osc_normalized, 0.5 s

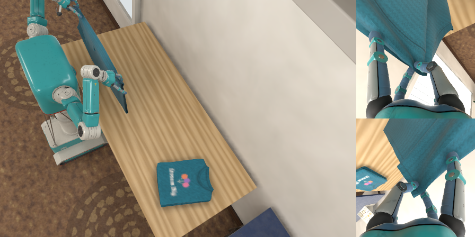R 316 -380 493, 65 0 -76, 76 0 65, 0, tips 0 -1 121, 79 0 121, 0 13 123, -75 0 122. L 310 237 493, 66 1 -76, -76 0 -66, 1, tips 0 5 122, 84 0 118, 0 -10 123, -75 0 121. Base. Camera 9 -1159 1691, 36 32 -88, 85 -50 16

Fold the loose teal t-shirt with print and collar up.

[-0.067, 0.035, 0.255, 0.007, -0.103, 0.005, 1.00, 0.000, 0.000, 0.000, 0.000, 0.000, 0.000, 0.000, 0.000, 0.000, 0.000, 0.000, 0.000, -0.058, 0.034, 0.248, -0.001, -0.102, -0.004, 1.00, 0.000, 0.000, 0.000, 0.000, 0.000, 0.000, 0.000, 0.000, 0.000, 0.000, 0.000, 0.000, 0.000, 0.000, 0.000]
